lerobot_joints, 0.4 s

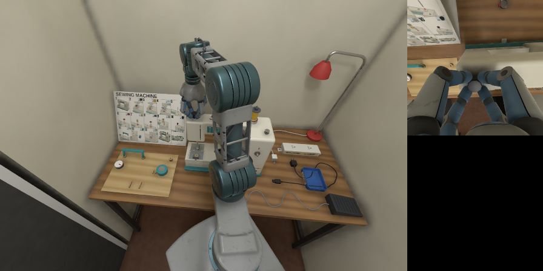R joints 23 -17 8 97 -1 76 164, 569 -98 1030, 0 0 -100, -98 -18 0, 22, tips 0 -21 157, 20 0 157, 0 20 157, -21 0 157. Torso joints 561. Base. Head -26 47. Camera 12 128 1532, 61 -30 -74, -44 -90 0
{"j1.pos": 22.6, "j2.pos": -16.9, "j3.pos": 7.6, "j4.pos": 96.7, "j5.pos": -0.5, "j6.pos": 75.6, "j7.pos": 164.2, "grip.pos": 13, "thumb_x.pos": 0.0, "thumb_y.pos": -20.8, "thumb_z.pos": 157.2, "index_x.pos": 20.0, "index_y.pos": 0.0, "index_z.pos": 156.9, "middle_x.pos": 0.0, "middle_y.pos": 19.8, "middle_z.pos": 157.1, "ring_x.pos": -20.8, "ring_y.pos": 0.0, "ring_z.pos": 157.0, "t1.pos": 560.9, "forward.pos": 0.0, "left.pos": 0.0, "turn_left.pos": 0.0, "pan.pos": -26.0, "tilt.pos": 47.3}

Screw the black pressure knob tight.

{"j1.pos": 22.6, "j2.pos": -16.9, "j3.pos": 7.5, "j4.pos": 96.5, "j5.pos": -0.5, "j6.pos": 75.9, "j7.pos": 164.1, "grip.pos": 20, "thumb_x.pos": 0.0, "thumb_y.pos": -27.0, "thumb_z.pos": 157.6, "index_x.pos": 26.3, "index_y.pos": 0.0, "index_z.pos": 157.2, "middle_x.pos": 0.0, "middle_y.pos": 26.0, "middle_z.pos": 157.4, "ring_x.pos": -27.0, "ring_y.pos": 0.0, "ring_z.pos": 157.3, "t1.pos": 561.0, "forward.pos": 0.0, "left.pos": 0.0, "turn_left.pos": 0.0, "pan.pos": -26.0, "tilt.pos": 47.3}
